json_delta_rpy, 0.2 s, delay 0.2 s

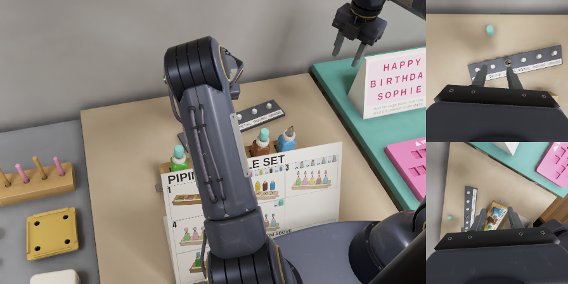R 530 -233 322, 0 0 -100, -86 -51 0, 47. L 622 85 128, 37 -3 -93, -9 -100 0, 43. Base. Camera -137 352 951, 59 -21 -78, -28 -96 5

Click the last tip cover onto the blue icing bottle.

{"left": {"position": {"x": 38.6, "y": 5.6, "z": -15.9}, "rotation": {"roll": -0.5, "pitch": -1.9, "yaw": -1.1}}}
